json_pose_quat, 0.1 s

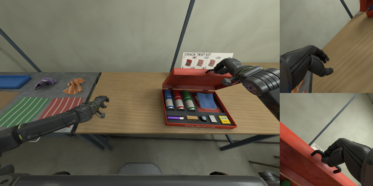R 537 -391 353, 60 -4 -80, 80 -3 60, 0, tips 13 32 104, 17 41 104, 3 39 104, -10 41 102, -24 44 92. L 495 228 107, 33 -6 -94, -93 17 -34, 24, tips 13 -21 105, 17 -58 105, 4 -58 105, -10 -58 102, -23 -60 92. Base. Head 0 49. Camera 132 0 637, 66 0 -75, 0 -100 0
{"right": {"position": [0.537, -0.391, 0.353], "rotation": [0.232, 0.686, 0.655, 0.216], "gripper": 0.000, "thumb": [0.013, 0.032, 0.104], "index": [0.017, 0.041, 0.104], "middle": [0.003, 0.039, 0.104], "ring": [-0.010, 0.041, 0.102], "little": [-0.024, 0.044, 0.092]}, "left": {"position": [0.495, 0.228, 0.107], "rotation": [0.109, -0.631, 0.757, -0.131], "gripper": 0.024, "thumb": [0.013, -0.021, 0.105], "index": [0.017, -0.058, 0.105], "middle": [0.004, -0.058, 0.105], "ring": [-0.010, -0.058, 0.102], "little": [-0.023, -0.060, 0.092]}, "base": [0.000, 0.000, 0.000], "head": [0.002, 0.851]}

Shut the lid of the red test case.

{"right": {"position": [0.505, -0.391, 0.339], "rotation": [0.234, 0.685, 0.652, 0.224], "thumb": [0.013, 0.048, 0.097], "index": [0.017, 0.034, 0.102], "middle": [0.003, 0.037, 0.103], "ring": [-0.010, 0.040, 0.101], "little": [-0.024, 0.041, 0.091]}, "left": {"position": [0.495, 0.228, 0.108], "rotation": [0.110, -0.631, 0.756, -0.132], "middle": [0.003, -0.058, 0.105], "little": [-0.023, -0.059, 0.091]}, "head": [0.004, 0.850]}
